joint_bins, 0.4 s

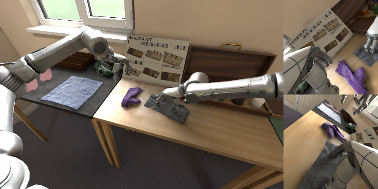R joints 91 37 -103 98 89 -23 6, 647 38 16, 0 1 -100, 29 96 1, 94, tips 10 -5 133, 25 105 135, 7 106 135, -11 44 71. L joints 53 69 -35 97 -107 70 -162, 654 292 165, 0 0 -100, -95 30 0, 69, tips 12 -8 134, 25 -94 136, 7 -93 136, -11 -43 72. Torso joints 641. Base. Head 17 41. Camera 136 26 547, 71 22 -66, 29 -96 0

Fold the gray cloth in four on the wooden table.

128 128 128 128 128 128 128 149 129 145 130 128 120 129 128 119 128 128 128 126 128 128 128 128 128 128 128 171 128 128 128 128 128 128 128 128 128 128 128 128 128 128 128 128 128 128
